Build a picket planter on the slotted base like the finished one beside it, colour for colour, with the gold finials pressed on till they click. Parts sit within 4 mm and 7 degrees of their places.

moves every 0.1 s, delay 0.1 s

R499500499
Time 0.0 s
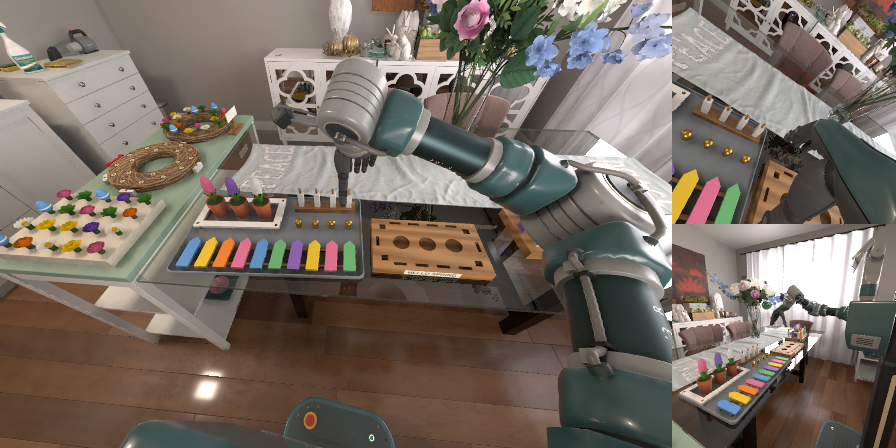C548 R505573350500600500521500598096t515488623i521606624m504606625r487607622l472604602e577549303 E512548

R499498499
R499494499e500495500
R499489499e500489500
R498484499e500484500
R499479499e500481500
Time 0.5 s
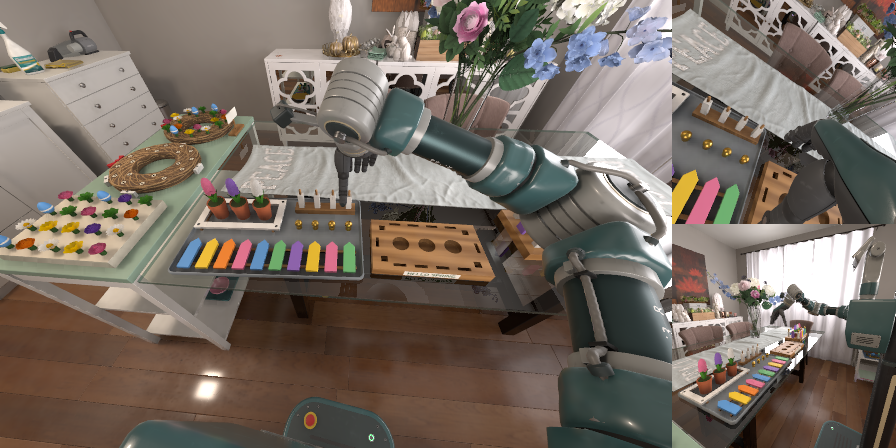C548 R506573350500600500521500598096t515488623i521606624m504606625r487607622l472604602e577548303 E512548

R499474499e500477500
R499472499e500474500
R498473499e500475500
R498476499e500477500
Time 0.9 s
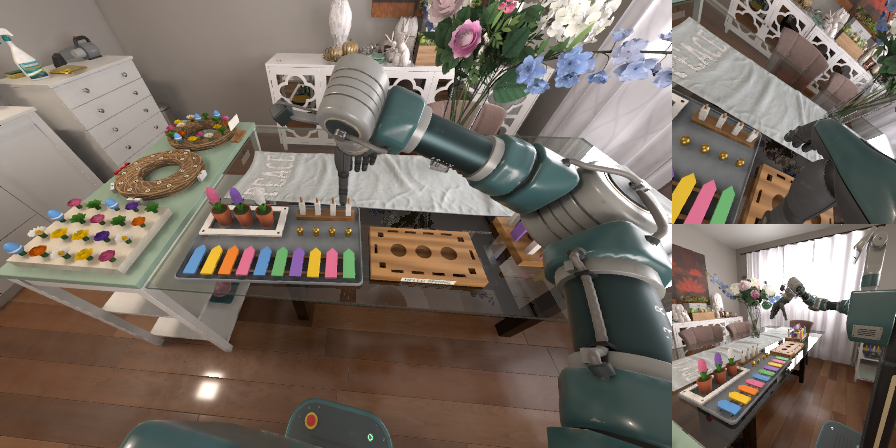C548 R506572350500600500521500598096t515488623i521606624m504606625r487607622l472604602e576547303 E512548

R499478500e500479500
R499478500e500479500
R499479499e500479500
R499478499e500479500
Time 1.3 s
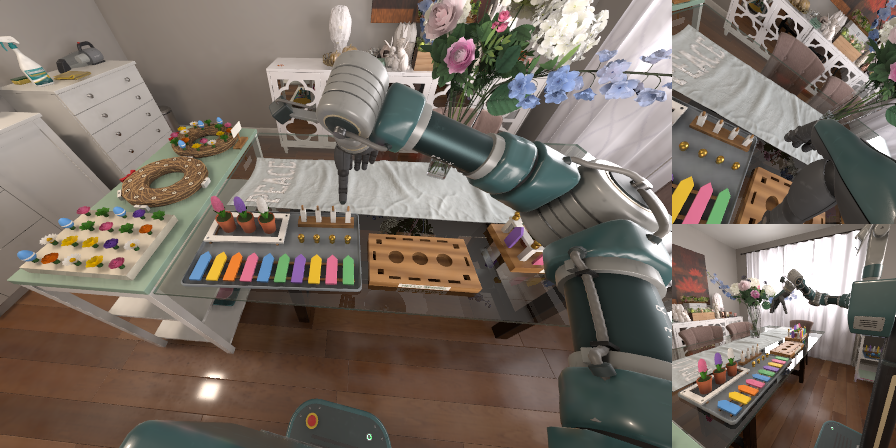C548 R505571350500600500521500598096t515488623i521606624m504606625r487607622l472604602e576547303 E512548

R499478499e500479500
R499477499e500478500
R498477499e500477500
R498478499e500478500
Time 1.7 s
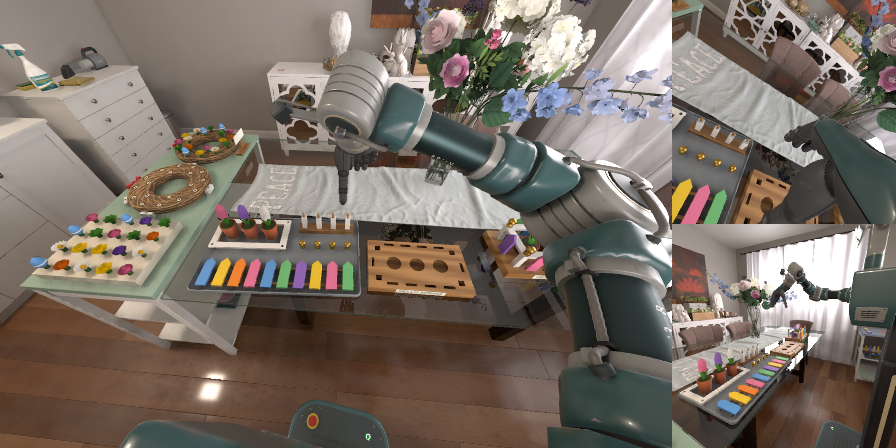C548 R506571350500600500521500598096t515488623i521606624m504606625r487607622l472604602e576547303 E512548

R499479499e500479500
R499477499e500478500
R499476499e500478500
R498477499e500478500
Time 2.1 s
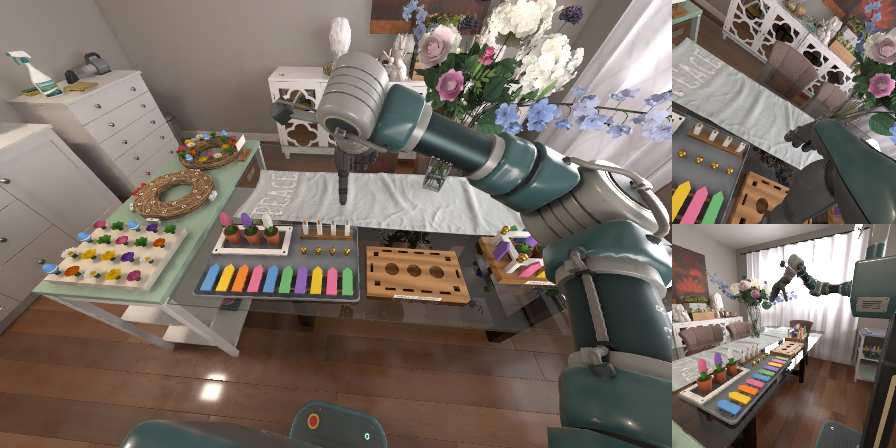C548 R506571350500600500521500598096t515488623i521606624m504606625r487607622l472604602e576547303 E512548

R498478499e500479500
R498479499e500480500
R499483499e501483500
R499488499e501486500
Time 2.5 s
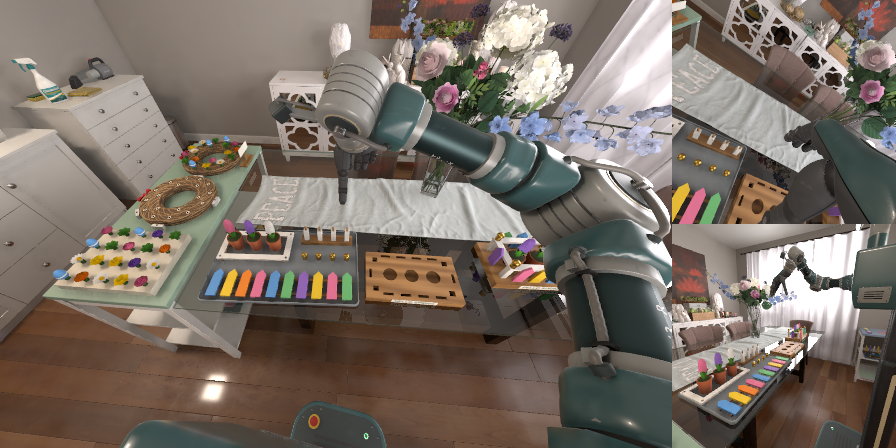C548 R505571350500600500521500598096t515488623i521606624m504606625r487607622l472604602e576547303 E512548

R499494499
hold
hold
hold
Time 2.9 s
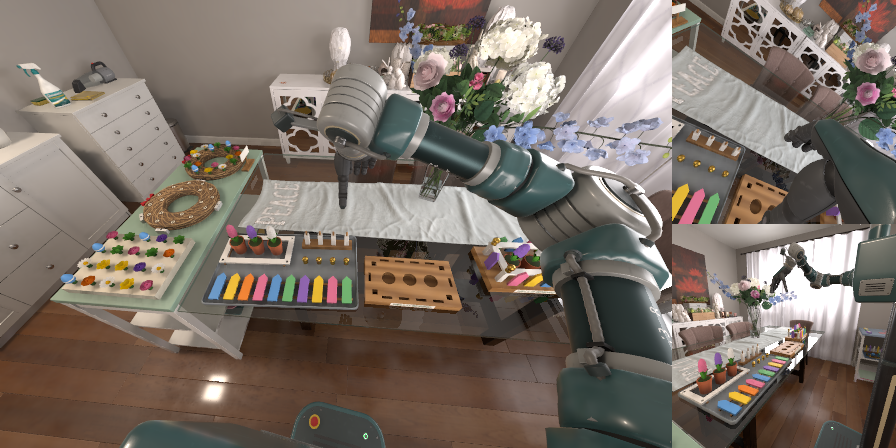C548 R506574350500600500521500598096t515488623i521606624m504606625r487607622l472604602e577550303 E512548

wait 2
Rm500498500
Ri498500500m500481499r500489501l500498501
Ri496500500m500456485r500458494l502476507
Ri495500500m502444462r502436467l506446496
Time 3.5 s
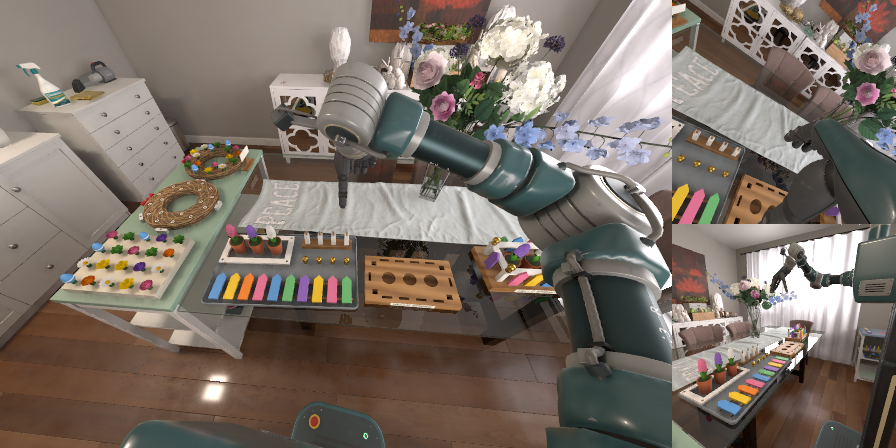C548 R505574350500600500521500598096t515488623i520606624m504595625r487600622l472603603e577550303 E512548

Rm502457456r503448447l507438468
Ri498500500m502481468r502476454l504461454
Rm501495486r501496475l502487462
Rm500499493r500500493l500501483
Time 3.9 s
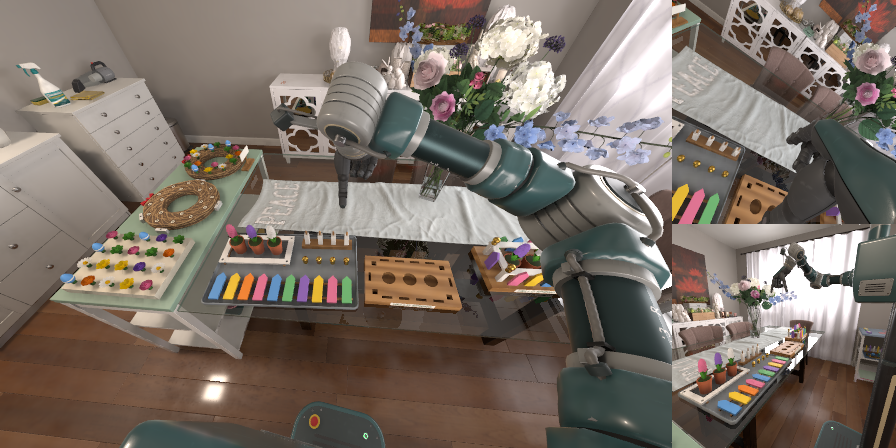C548 R505574350500600500521500598071t515488623i516604624m506544580r490540571l478538570e577550303 E512548

Rm500500495
Rr500500498l501500498
R496501497499499501500
R493505495497498504500
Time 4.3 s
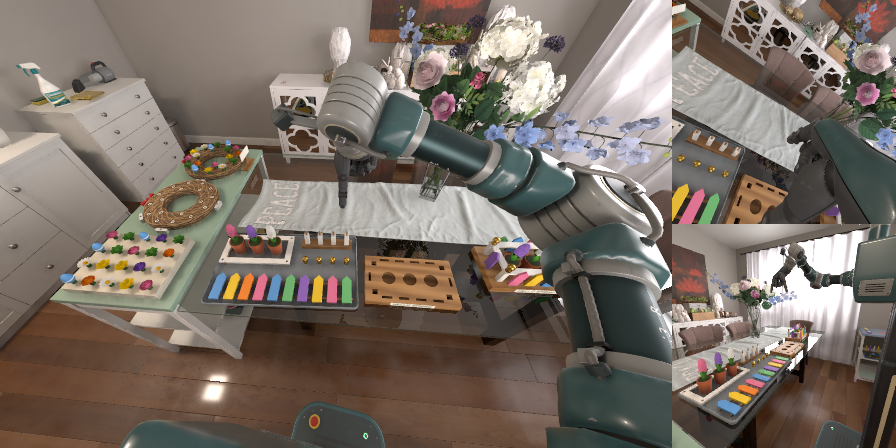C548 R505574350500600500521500598072t515488623i516605624m506544575r490540567l479539560e577550303 E512548

R490509492495496507500
R487513489493495510500e505512498
R483515485490494512500e506514497
R479516481488493515500e507519496
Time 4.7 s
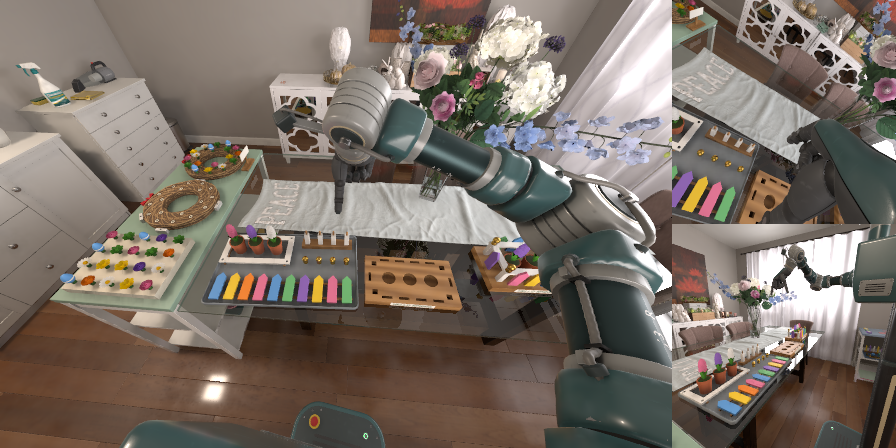C548 R501578347489599492515510598072t515488623i516605624m506544574r490540566l479539560e578554302 E512548

R476515477487492519500e509525494
R475513474485492523500e510529492
R473509470483493526500e511531490
R472503467481494528500e509533489
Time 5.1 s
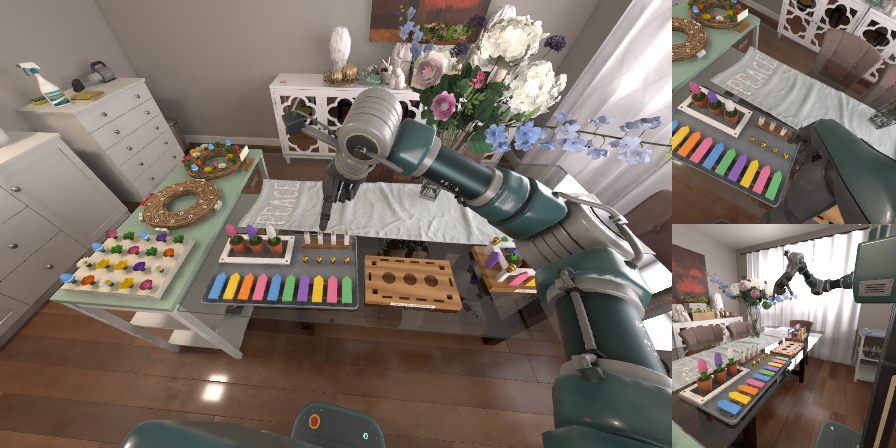C548 R490583336464588470498531595072t515488623i516605624m506544574r490540566l479539560e582565299 E512548

R473496466480495531500e510535486
R475487467478496535500e511538482
R480478469477498537500e511539479
R487470473475501539500e511540475
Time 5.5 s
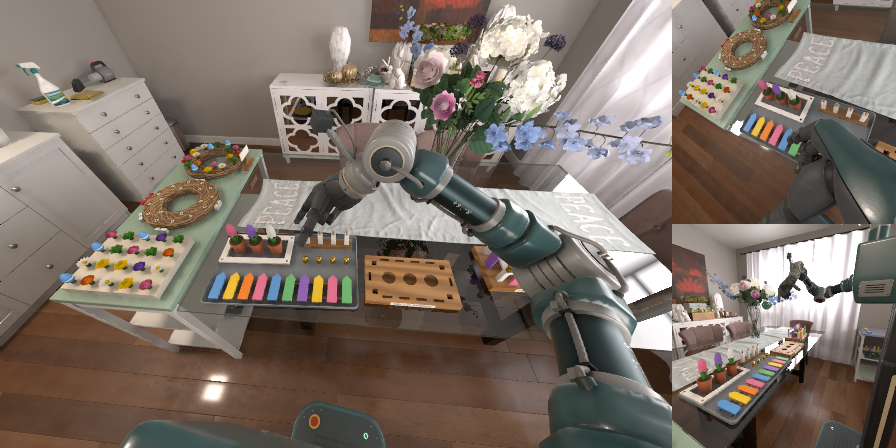C548 R479579322434551445472551581072t515488623i516605624m506544574r490540566l479539560e586580292 E512548

R496464481473503540500e511540472
R506459490471506542500e511539468
R517457501469509542500e510539464
R529459512467512541500e510537460
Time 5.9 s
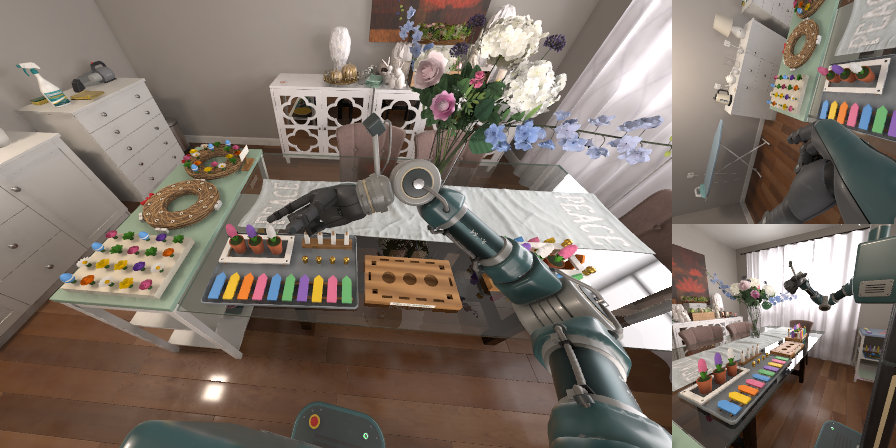C548 R478561315420484443445554563072t515488623i516605624m506544574r490540566l479539560e590595280 E512548

R541466523465515540500e509534457
R552477531463517539500e509532454
R562492538460519538500e508529451
R568509542458520535500e507525449
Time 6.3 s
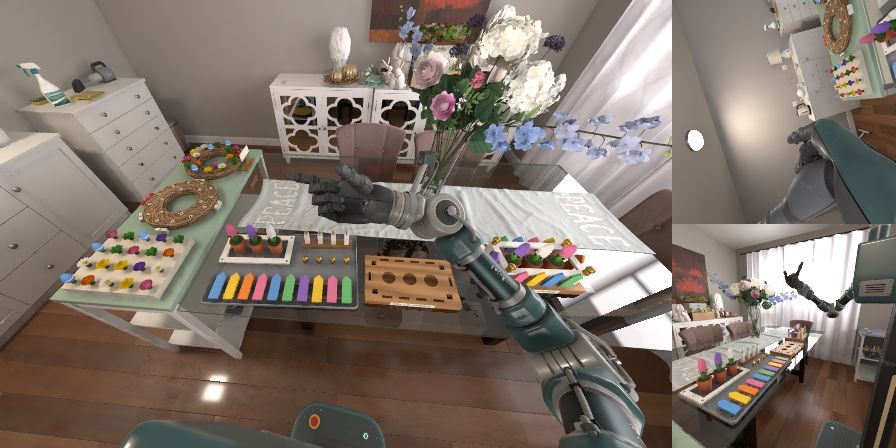C548 R498546327439423484428547551072t515488623i516605624m506544574r490540566l479539560e594608262 E512548

R572527542457521532500e505520448
R573545537455520530500e505516448
R571562530454520527500
R567574520453519525500
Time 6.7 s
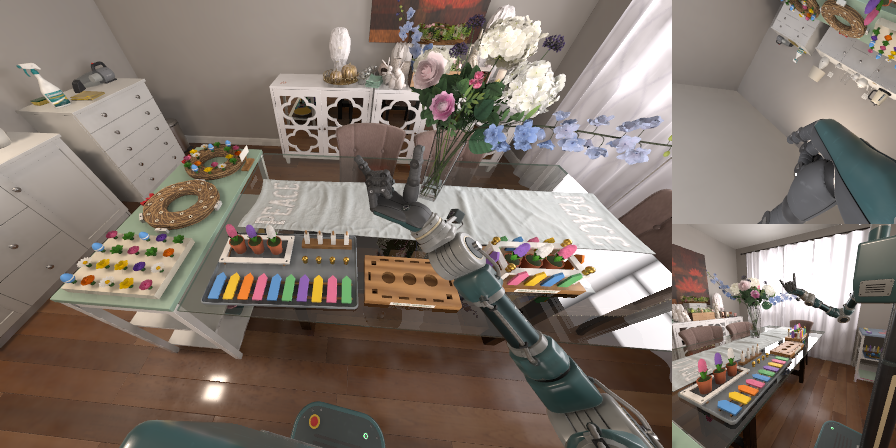C548 R525555344476412542422543546072t515488623i516605624m506544574r490540566l479539560e596613246 E512548

R564582510452518523500e504502454
R560586499453517523500e503499458
R555587489453516522500e503497464
R552582481455516522500e503496469
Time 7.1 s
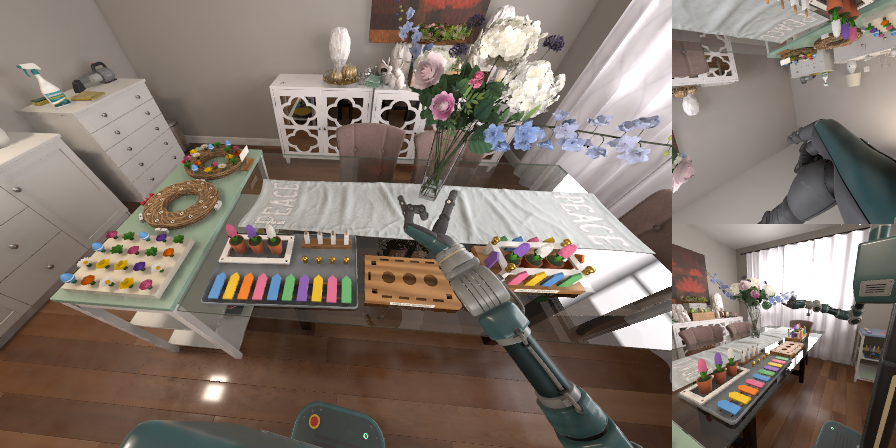C548 R557595351521465591417543535072t515488623i516605624m506544574r490540566l479539560e599614224 E512548

R546574473457516521500e502495475
R540566466460515521500e502494478
R534556461463514521500e502494481
R528546457465513521500e502495484
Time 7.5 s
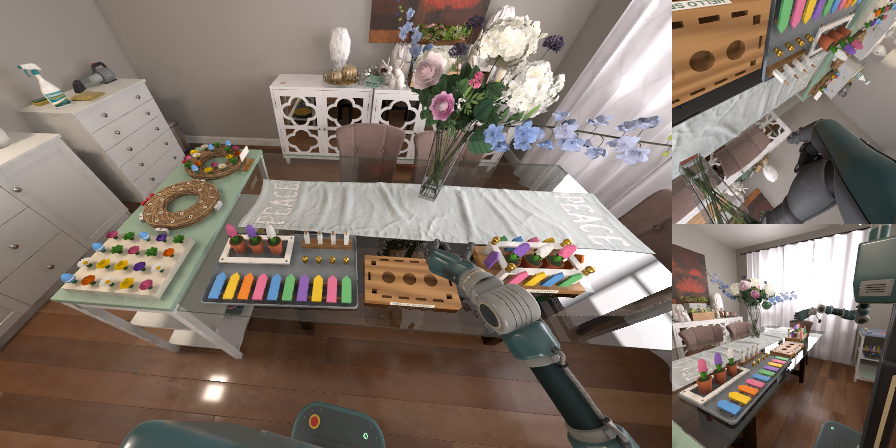C548 R575624342540523589412537529072t515488623i516605624m506544574r490540566l479539560e599612216 E512548

R521536456468512521500e502495487
R515527457471510520500e502495488
R511519458473508519500e502495490
R507511460476507518500e502495491
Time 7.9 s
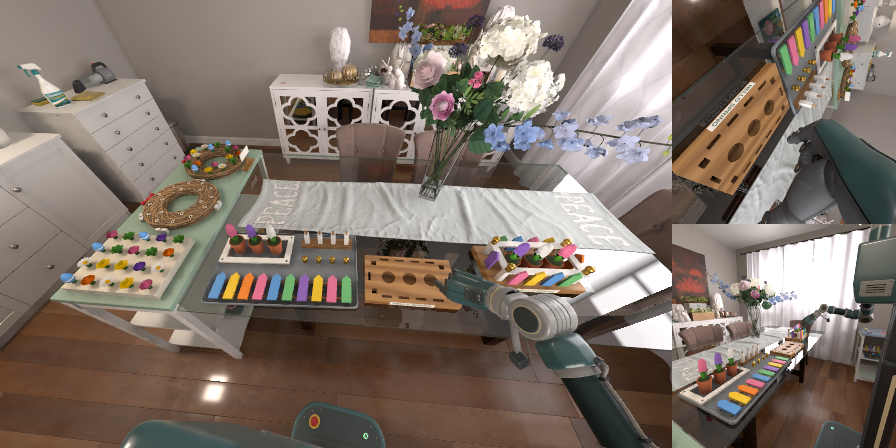C548 R585642323537571560407523530072t515488623i516605624m506544574r490540566l479539560e600610210 E512548

R504506463479506516500e502495492
R501501467482504514500e501496493
R500498471485503513500e501496494
R499496475487503511500e501497495
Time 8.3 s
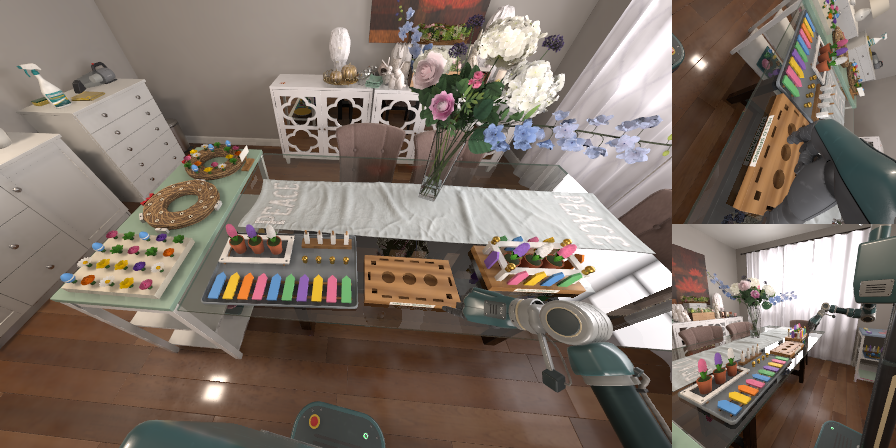C548 R586647307521592532406510532072t515488623i516605624m506544574r490540566l479539560e600608206 E512548

R499496479489502509500e501497496
R499496483491501507500e501497497
R499496487494500505500e501498498
R499497492496500504500
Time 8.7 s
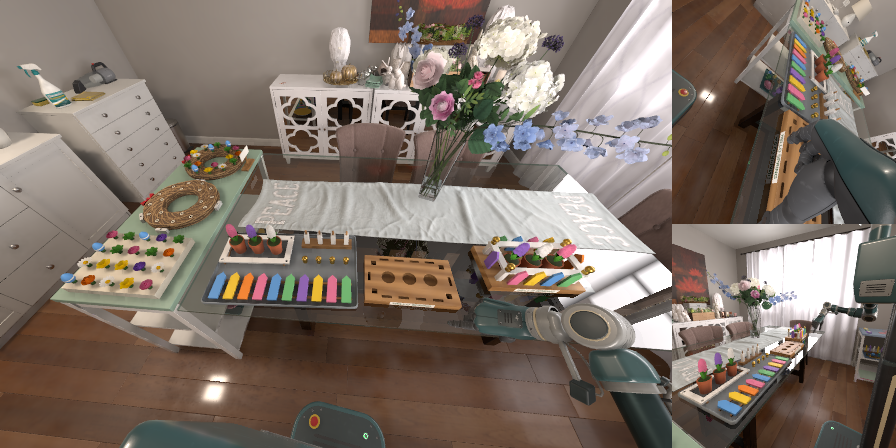C548 R586645296507599515406502533072t515488623i516605624m506544574r490540566l479539560e601607204 E512548

R499498496
hold
hold
hold
hold
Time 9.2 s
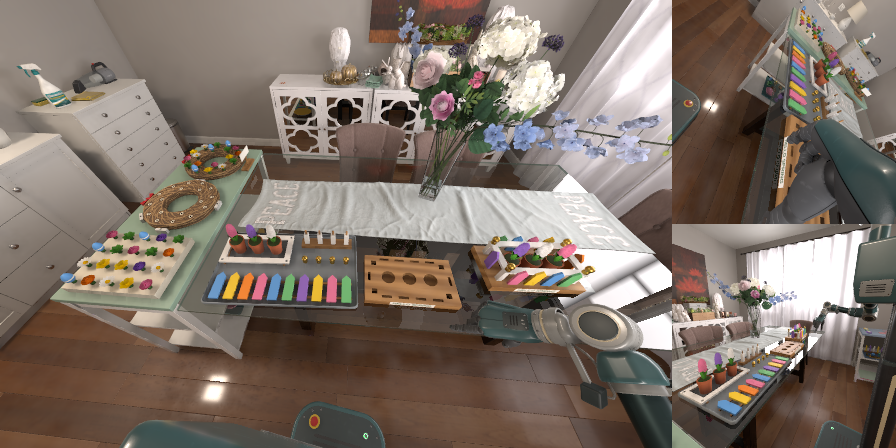C548 R586645295504599513406500533072t515488623i516605624m506544574r490540566l479539560e601607204 E512548

R498499499
hold
R498499499
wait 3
B504503503
B513508509
B523515516
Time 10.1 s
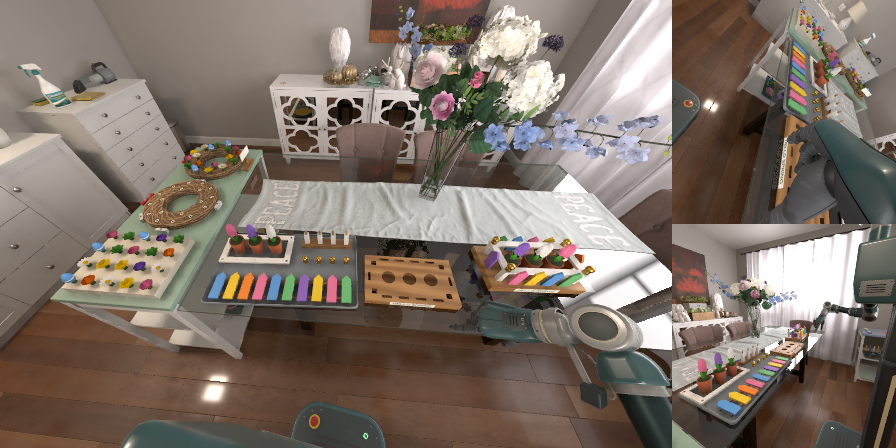C548 R585644295504599513406500533072t515488623i516605624m506544574r490540566l479539560e600607204 E512548

B533521523
B541527528
B548532533
B552536536
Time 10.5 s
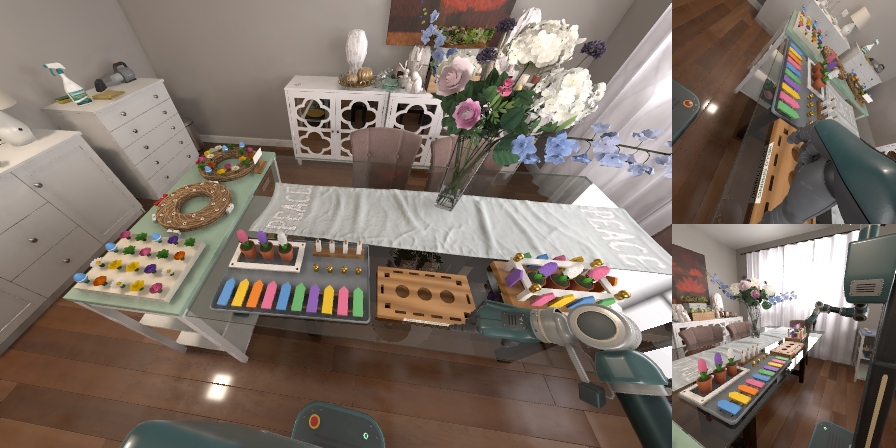C548 R585644295504599513406500533072t515488623i516605624m506544574r490540566l479539560e599607209 E512548

B555538539
B556538539
B555537539
B553535537
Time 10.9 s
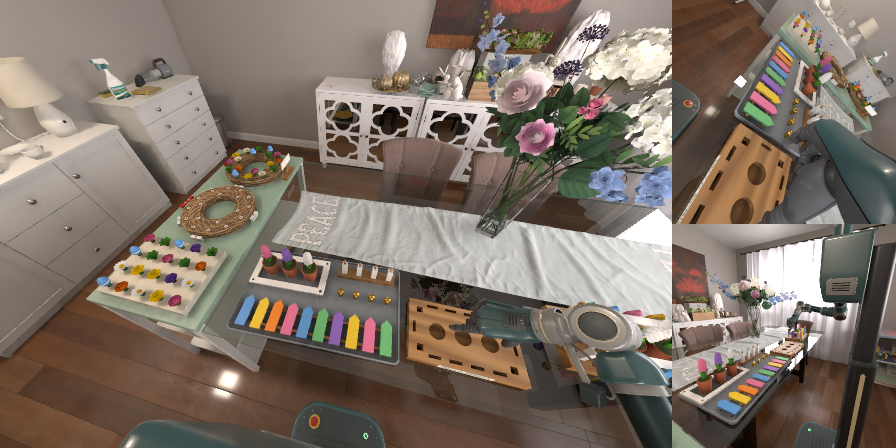C548 R585644294505599513406500533072t515488623i516605624m506544574r490540566l479539560e600607208 E512548

B548533534
B542529530
B535523525
B527517519
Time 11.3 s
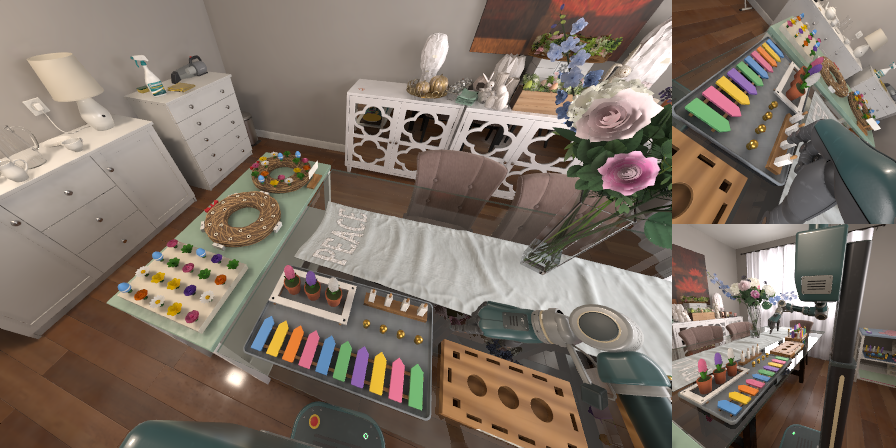C548 R586644294505599513406500533072t515488623i516605624m506544574r490540566l479539560e600606205 E512548

B517510511
B507504504
hold
hold
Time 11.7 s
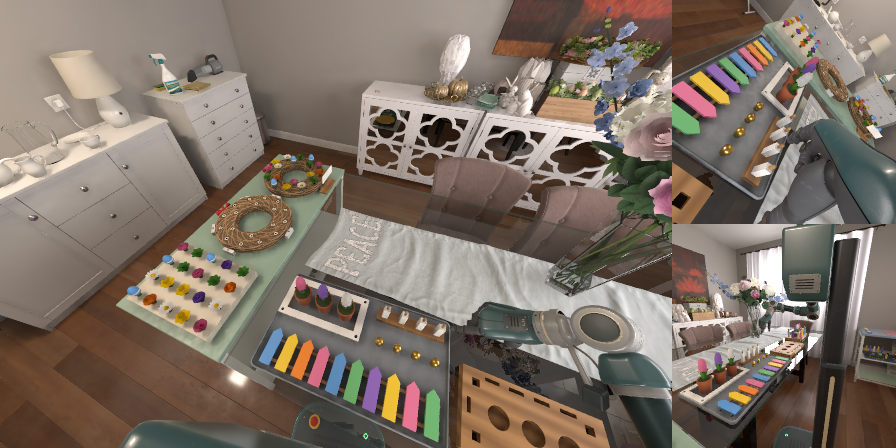C548 R586644293505599513406500533072t515488623i516605624m506544574r490540566l479539560e601606202 E512548

hold
hold
hold
hold
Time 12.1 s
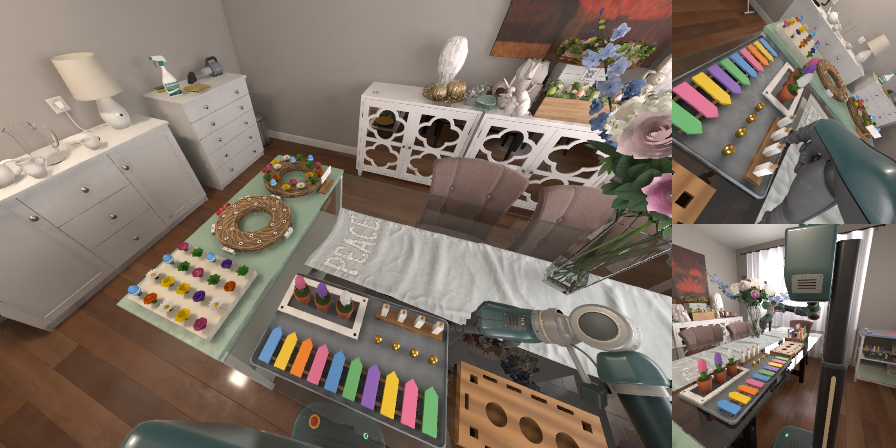C548 R585644295504599513406500533072t515488623i516605624m506544574r490540566l479539560e601607204 E512548

hold
hold
E492502
E471506
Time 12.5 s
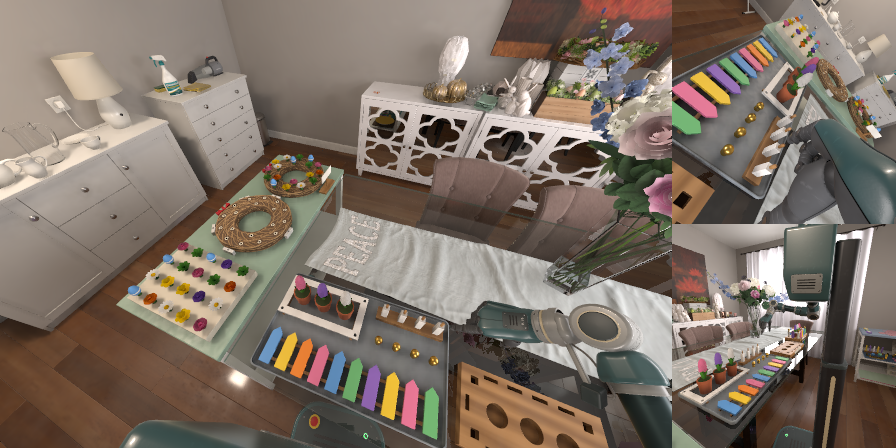C548 R585644295505599513406500533072t515488623i516605624m506544574r490540566l479539560e601607204 E512548

E438513
E403520
E375527
E359530
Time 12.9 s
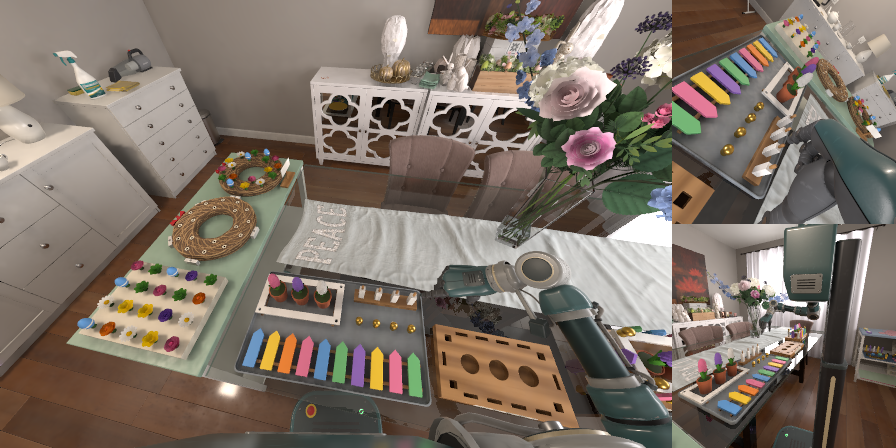C552 R561643321500599514400500501072t515488623i516605624m506544574r490540566l479539560e605605240 E493552

E357531
E370528
E397522
E434514
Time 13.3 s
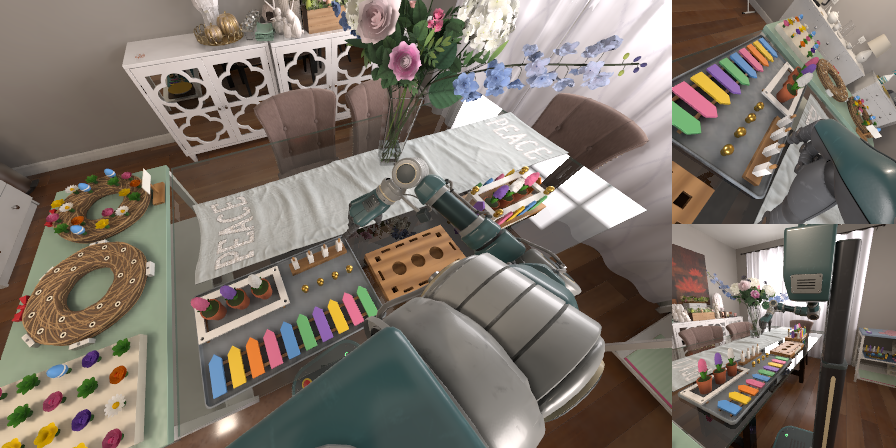C559 R505642342493599512415500447072t515488623i516605624m506544574r490540566l479539560e586604297 E461559

hold
hold
hold
hold
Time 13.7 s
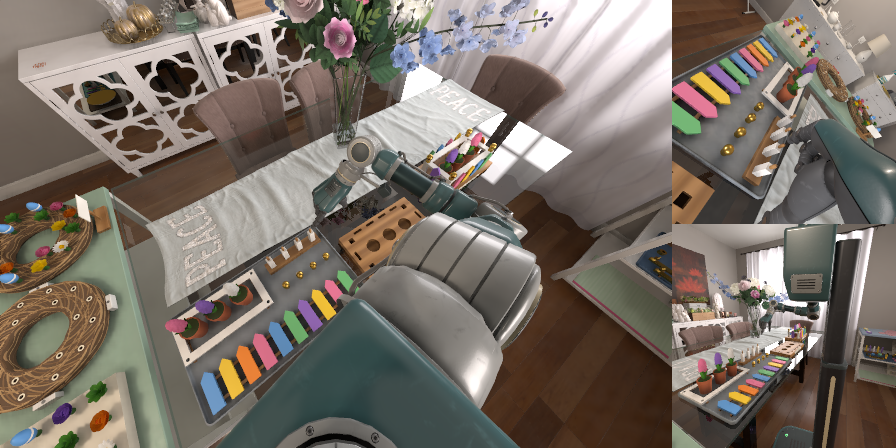C561 R493641343491599511422500438072t515488623i516605624m506544574r490540566l479539560e578603307 E454560

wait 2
R490504497t500502500i500499500
R480510496t500507502i499493502
R472520496t500512501i500489501
R471529496t500515501i500485501
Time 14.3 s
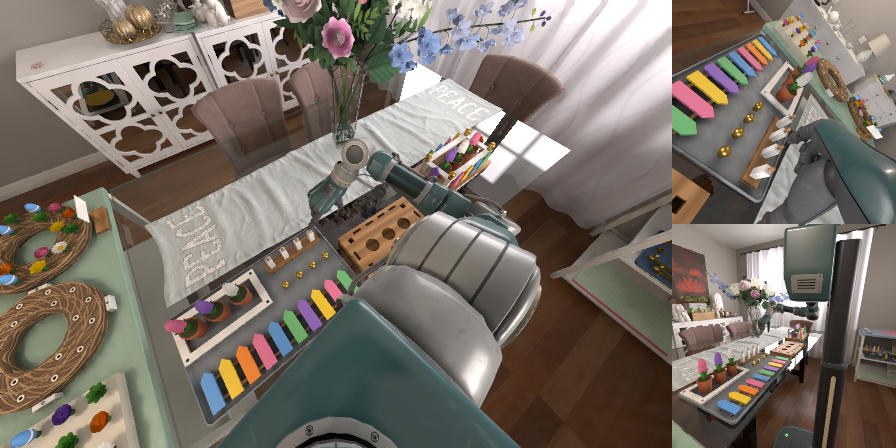C561 R489643342491599511422500438068t515490624i515603624m506544574r490540566l479539560e575605309 E454560

R474531495i500488500
R480528495t500510500i500489500
R486524496t500511500i500488500
R491519497t500512500i500488500
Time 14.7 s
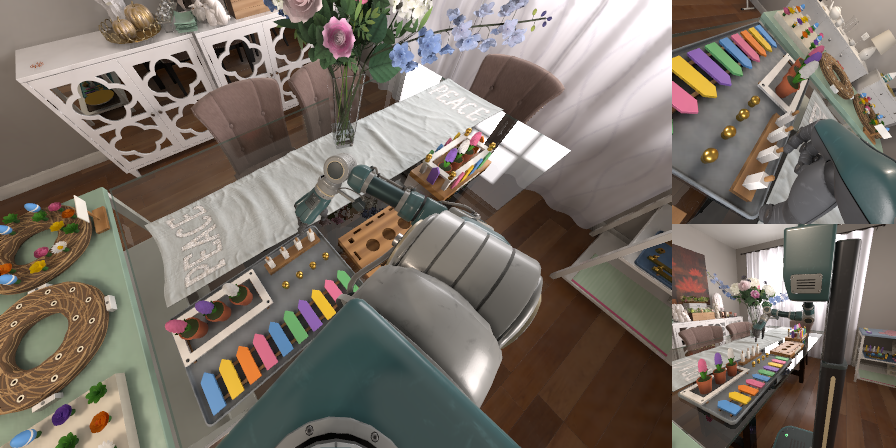C561 R478657341492599510422500438043t515507625i515585626m506544574r490540566l479539560e566612309 E454560

R496511498t500510500i500488500
Rt500509500i500488500
R500500499t500509500i500495500
Rt500505500i500498500
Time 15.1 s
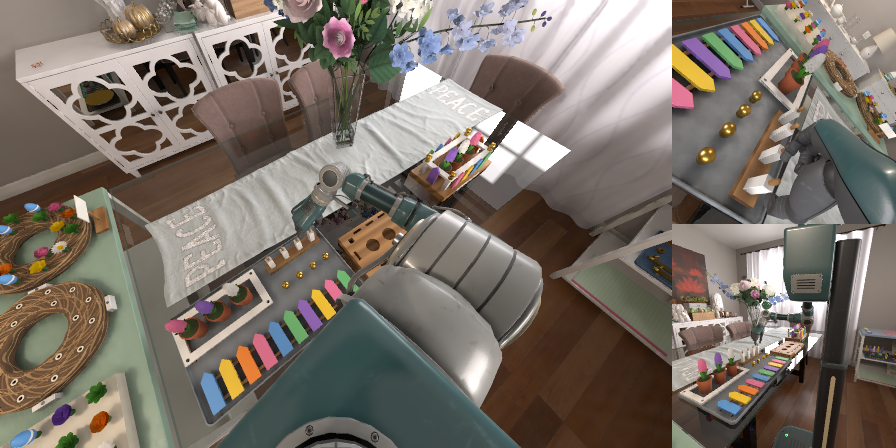C561 R476661340491599511422500438023t515519625i515570626m506544574r490540566l479539560e565613308 E454560

Rt501512497i502486496m500500499r500501499l500500499
Rt502526492i504470490m500500497r500500497l500500497
R500500499t500501500i499500500m500500501r500501500l500501500
R500507501t500502500i499501501m500500501l500501500
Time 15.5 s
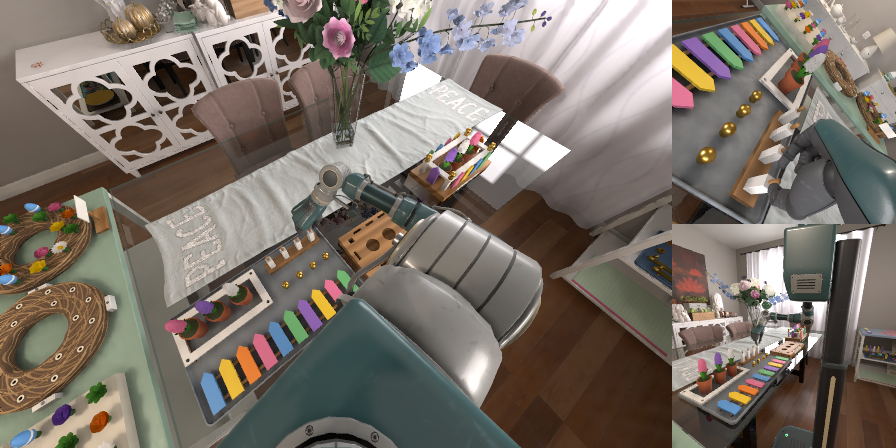C561 R476661340491599511422500438000t516538621i518551620m506544572r490540564l479539558e565613308 E454560

R500516503t499488504i497516505r500500502l500500502
R499518504
R499515503t499494501
R500509501
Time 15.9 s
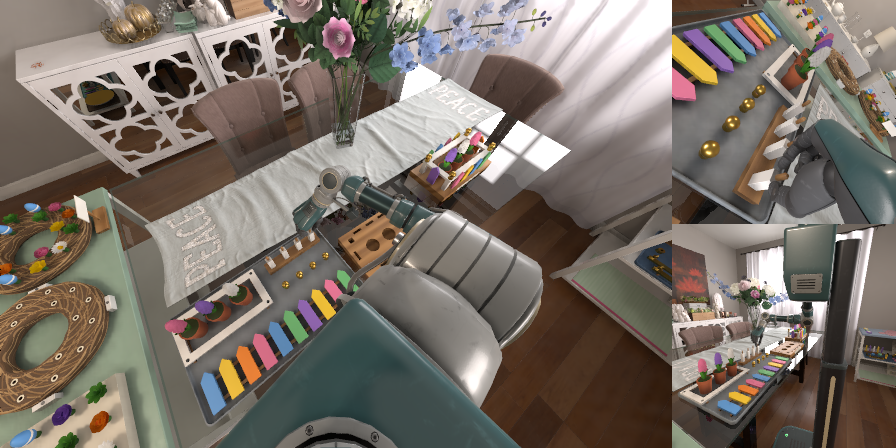C561 R476667342491599511422500438012t515527625i515565625m506544574r490540566l479539560e562615308 E454560

hold
hold
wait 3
Rt500505500i500494500
hold
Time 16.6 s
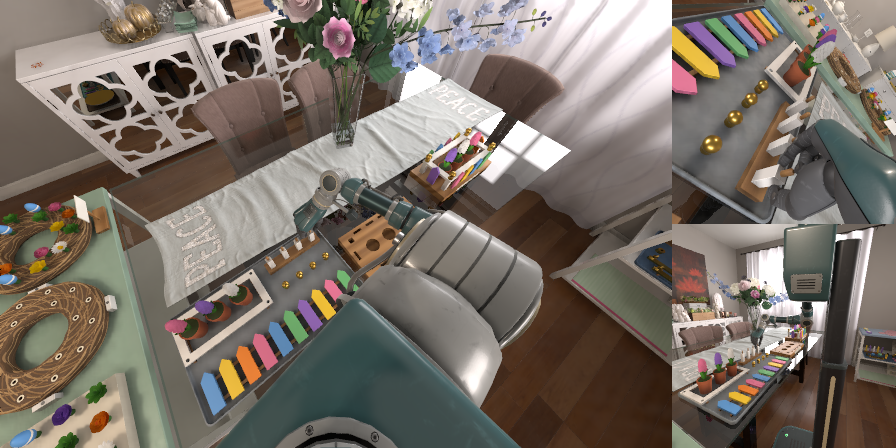C561 R476668342491599511422500438014t515526624i515566626m506544574r490540566l479539560e562615308 E454560

Rt500505500i500494500
Rt500504500i501494500
Rt500501500i500496499
Rt501506498i502492497m500500499r500500498l500500498
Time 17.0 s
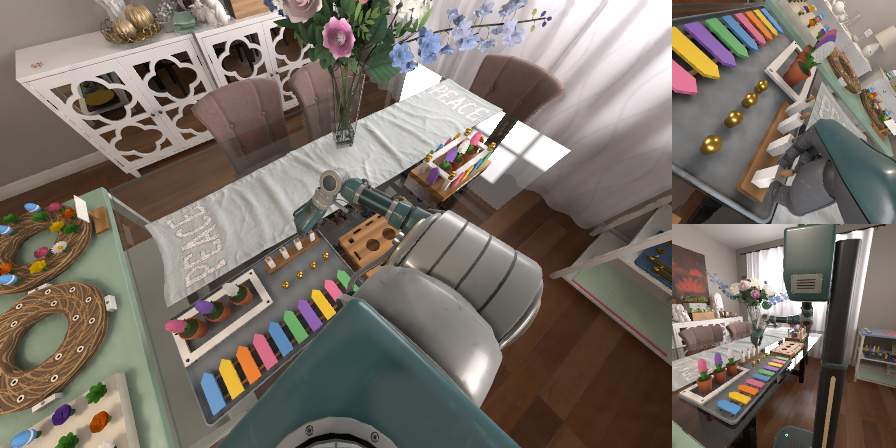C561 R476668342491599511422500438007t515531625i515561626m506544574r490540566l479539560e562615308 E454560

Rt501511496i502488495m500500497r500500497l501500497
Rt502513496i502488496
R500493499t501513496m500500497r500500497l501501497
R500481499m500500497r500500497
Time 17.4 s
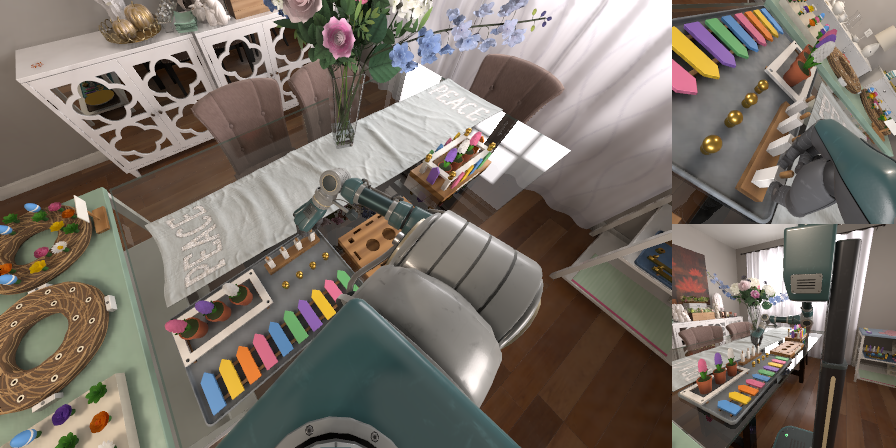C561 R476668342491599511422500438006t515531624i516559625m506544572r490540564l479539557e563615308 E454560

R508474503500500499500m500500497l500500498
R526477510500500497500m500500497r500500497l500500498e516486505
R542484516500501495500
R550489520499501495500t502512497m500500497r500501497l500501498
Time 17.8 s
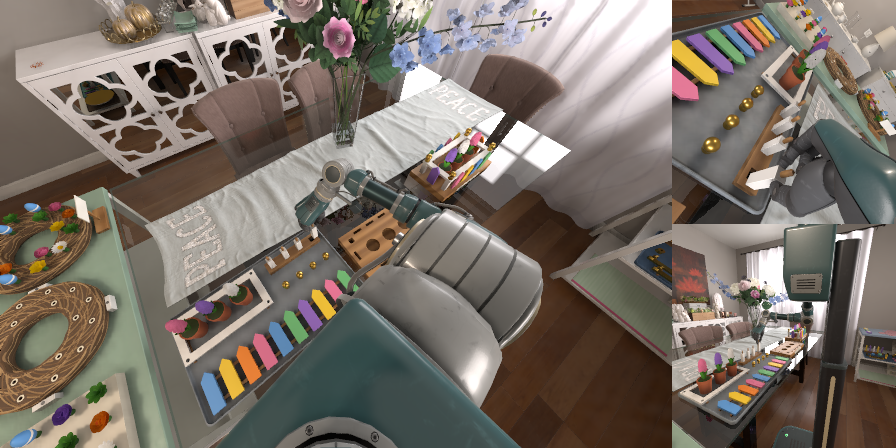C561 R483659346494599511422502438005t515531624i516559625m506544568r490540560l479540555e569609310 E454560

R552492521499501495500
R553494522499501494500m500500497r500501498l500501498
R553495521499501494500
R553495521499501494500m500500497r500501498l500501498
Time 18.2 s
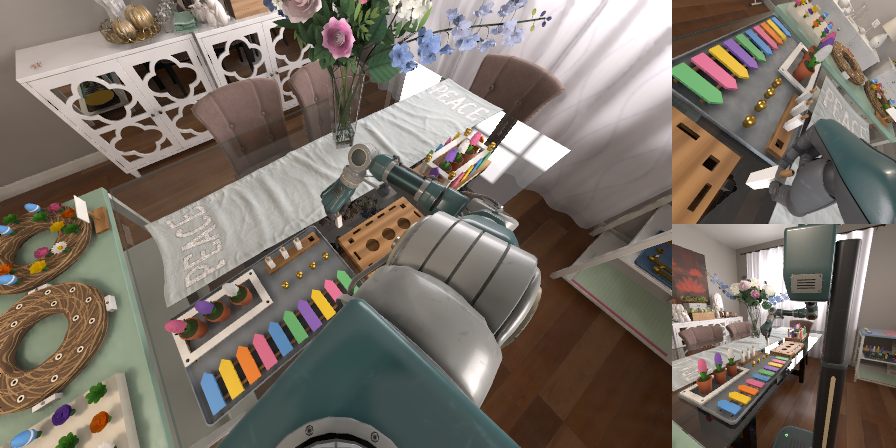C561 R502657353500600510421506439005t515531624i516559625m506544566r490541558l479541553e577602310 E454560

R553496521499501494500
R552496521500501494500
R552497521500501494500m500501499r499502499
R552498521499501494500
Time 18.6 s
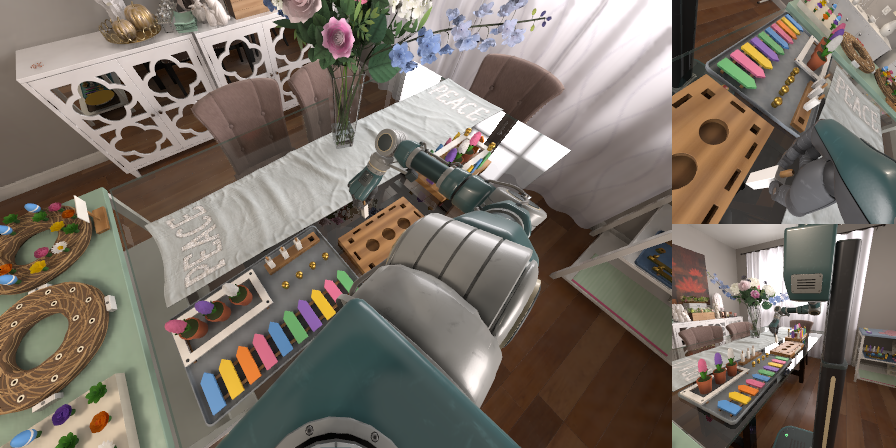C561 R527655364509599508421512440005t515531624i516559625m506544563r490542556l478542551e584593311 E454560

R550499520499501495500
R546499518499501495500
R541500516500501495500
R536500514500500496500
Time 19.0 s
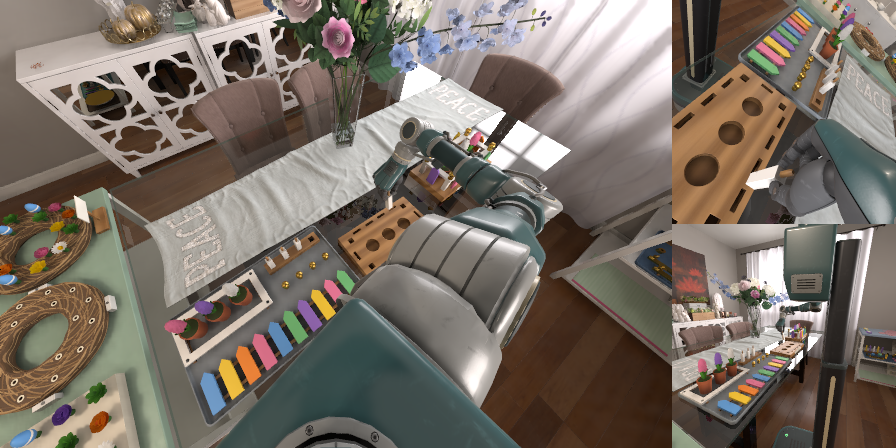C561 R546655371515599506421516441006t515531624i516559625m506545562r490543556l478542551e585589312 E454560

R530502511500500496500
R523504508
R515504505500501498500
R507502502
